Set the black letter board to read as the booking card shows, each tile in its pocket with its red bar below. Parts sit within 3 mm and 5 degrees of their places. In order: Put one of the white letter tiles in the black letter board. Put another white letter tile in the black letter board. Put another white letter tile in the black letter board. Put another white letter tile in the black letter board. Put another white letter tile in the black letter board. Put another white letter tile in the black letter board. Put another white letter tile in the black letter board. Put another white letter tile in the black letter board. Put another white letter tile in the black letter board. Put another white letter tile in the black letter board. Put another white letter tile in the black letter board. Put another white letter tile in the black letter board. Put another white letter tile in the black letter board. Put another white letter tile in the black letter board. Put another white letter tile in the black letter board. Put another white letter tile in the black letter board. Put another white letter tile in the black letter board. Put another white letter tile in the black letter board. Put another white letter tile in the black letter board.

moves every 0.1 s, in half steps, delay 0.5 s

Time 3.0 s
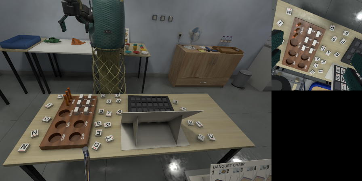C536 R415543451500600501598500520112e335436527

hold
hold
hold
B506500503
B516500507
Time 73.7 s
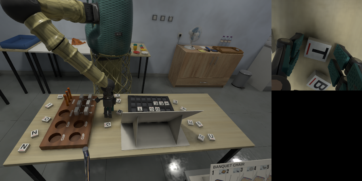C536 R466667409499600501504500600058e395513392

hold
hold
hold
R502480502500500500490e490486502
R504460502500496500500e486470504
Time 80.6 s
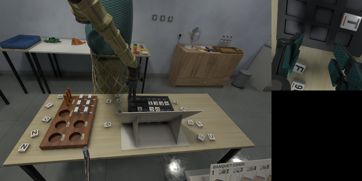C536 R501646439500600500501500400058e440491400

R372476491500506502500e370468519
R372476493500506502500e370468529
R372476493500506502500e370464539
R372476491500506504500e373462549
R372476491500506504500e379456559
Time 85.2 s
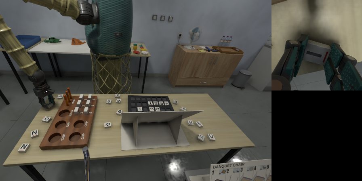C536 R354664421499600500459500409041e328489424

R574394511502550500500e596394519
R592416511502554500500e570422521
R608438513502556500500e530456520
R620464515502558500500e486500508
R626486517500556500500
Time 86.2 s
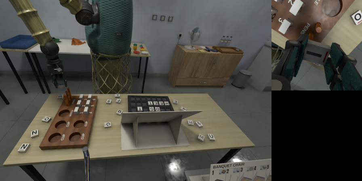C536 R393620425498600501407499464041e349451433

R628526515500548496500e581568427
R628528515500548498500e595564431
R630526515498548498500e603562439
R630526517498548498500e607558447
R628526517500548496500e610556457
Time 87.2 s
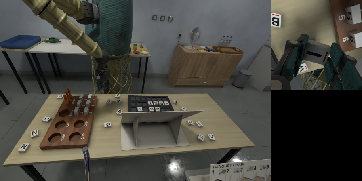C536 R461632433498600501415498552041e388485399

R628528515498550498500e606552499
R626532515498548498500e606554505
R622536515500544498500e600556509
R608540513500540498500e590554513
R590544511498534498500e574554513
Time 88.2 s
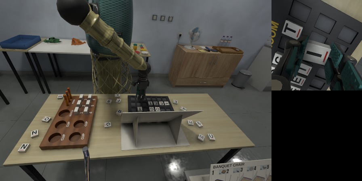C536 R523648440498600501480499598041e441510396

R500508500
Re496506498
hold
hold
R500504500
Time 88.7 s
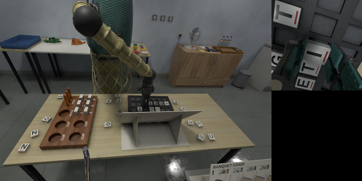C536 R532660441499600501492499600041e452521399

R500508500
R500510500
R500512500
R500512502
R500512502
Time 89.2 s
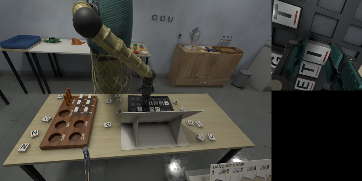C536 R531660440499600500492499600041e452522399

hold
hold
hold
R500500500500500500511
hold
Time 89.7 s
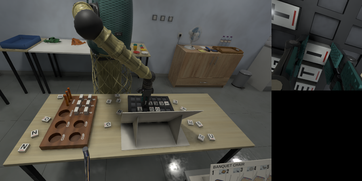C536 R531663440499600500492500600041e453524399

hold
hold
hold
hold
R498480500e488490496
R492458496
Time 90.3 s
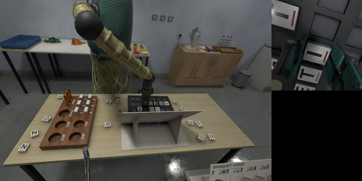C536 R531664440499600500492500600052e453525399

R468446482
R442448465500500500506e432450481
R417460449e408458477
R399472437e390462477
R393478433e382466481
R391482435e382470487
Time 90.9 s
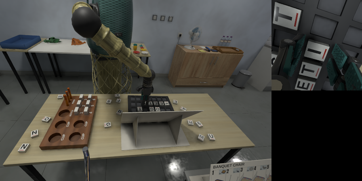C536 R530658440500600500491500600052e451522398

R391484435500502502500e382472493
R389486433e382474499
R389488433e382476505
R391488431e384478511
R391492433e386482515
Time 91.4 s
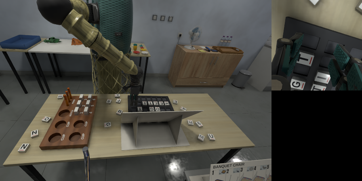C536 R505649425500600500491500600058e426510393

R391492433e388486521
R391494433500502500500e394490525
R391496433e396494529
R391498433e398498533
R389500433e406504535
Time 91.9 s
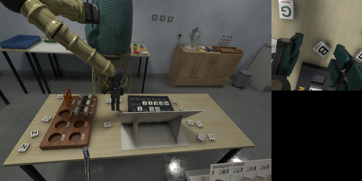C536 R475646407500600501492499600058e393504394

R391500433e410506537
R391502433e418510537
R389508433498502502500e424514537
R391506431e432518535
R391510431e438522533
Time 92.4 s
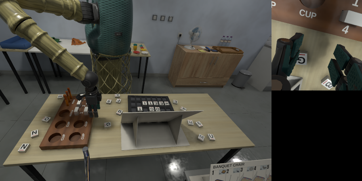C536 R444645389500600501493499600058e363502401

R393510431e446520531
R393512433e452522529
R391512433e460522526
R393516435500502502500e466524522
R397518435e474528516
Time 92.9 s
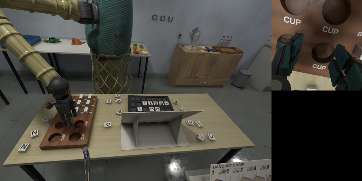C536 R411647369500600501494499600058e336506414

R407520443
R421522449
R438528461
R456534472
R476534484
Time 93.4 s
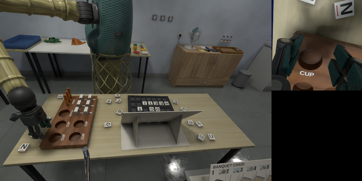C536 R384650353500600502495498600058e327511420

R490530492
R498516498
hold
hold
hold
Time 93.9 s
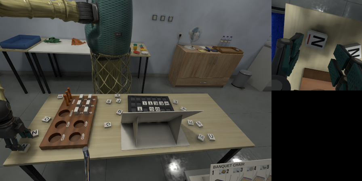C536 R366659342500600502495498600058e326518419

hold
R502498502
R502498502
Re494508504
hold
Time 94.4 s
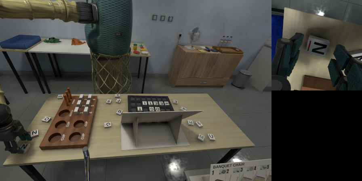C536 R365662341499600501495499600058e327519418

hold
hold
R502510504
R502522504498498500500
R502526502
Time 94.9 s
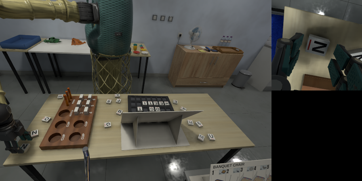C536 R365662341499600501495499600058e327520418

R502520500
R500510500
hold
hold
R500498502500500500476
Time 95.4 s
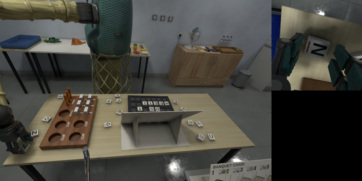C536 R365665342499600501494499600058e327521418

hold
hold
hold
hold
hold
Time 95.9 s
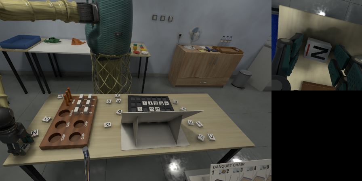C536 R365667341499600501494499600058e329523417

R502478500500500500490
R506454502500498500500
R518436510500492500500
R536430518500482502500
R564440527500468502500e492470510
R588456539502456502500e504478500
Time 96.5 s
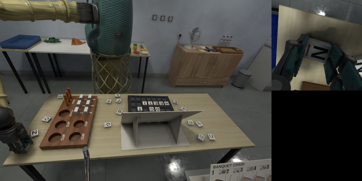C536 R365667341499600501494499600041e329523417

R605470549502444502500e518482488
R615476553500438500500e530478480
R619478557500438500500e538478474
R617482559502438500500e542482472
R615486561502436500500e550484469
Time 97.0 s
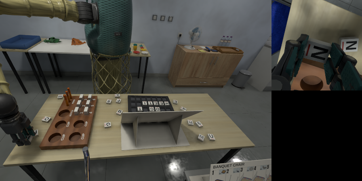C536 R375652345499600500476500597041e324515421

R613488561500436500500e554482469
R611490561500436500500e560484467
R611492565502436500500e568486465
R613492567502436500500e572484465
R613492569502436500500e580486465
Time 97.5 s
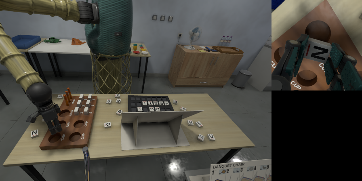C536 R406646360498600500427499568041e333508415

R611496571502438500500e586488465
R609498571500438498500e588492469
R607502571500436498500e594492471
R605504575502436500500e600498473
R607504575502436500500e606500475
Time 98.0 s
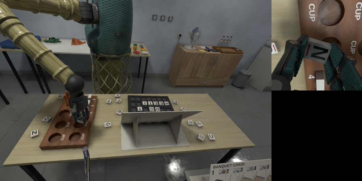C536 R436643377498600499401498514041e351504406

R605506577500436500500e610502479
R603510579500436500500e612506483
R599512581502438500500e614510489
R599512581502438498500e614510495
R599514581502438498500e618514501
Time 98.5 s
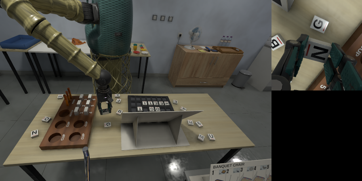C536 R466644396498600499410498456041e377502397

R597516581500438500500e616516505
R591520581500440500500e614520511
R583520573502446498500e602520515
R569522563502454500500e592522517
R553528549500464500500e574526515
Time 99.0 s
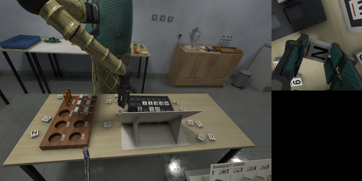C536 R493647417499600499451499413041e409503393

R538534536500474498500e556532513
R522536520500486498500e532530506
R508530506e514528502
R500518502e500516498
R500506500e502502500
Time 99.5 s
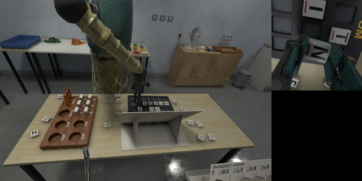C536 R517653437499600500502500400041e443510397

Re500500500
hold
hold
hold
hold
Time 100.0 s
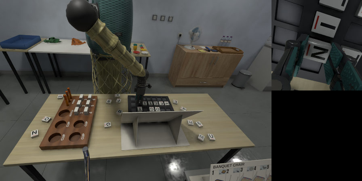C536 R520660440499600500508500400041e447516398

R498500500
hold
R498500500
hold
hold
hold
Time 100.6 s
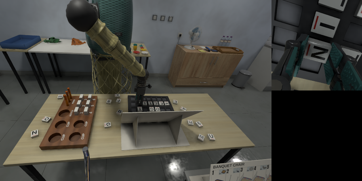C536 R520660440499600500508500400041e447516398

R500504500
R500508500
R502512500
R502512500
R500512502
R498512502
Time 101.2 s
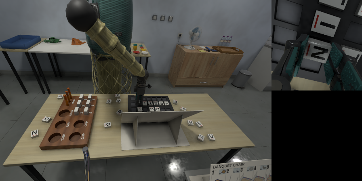C536 R519660440499600500508500400041e447516397

hold
R500502500
hold
hold
R500500500500498500511
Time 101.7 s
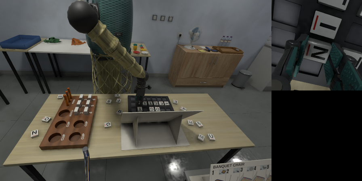C536 R520663440499600500508500400041e448518398

hold
hold
hold
R500500502
hold
hold
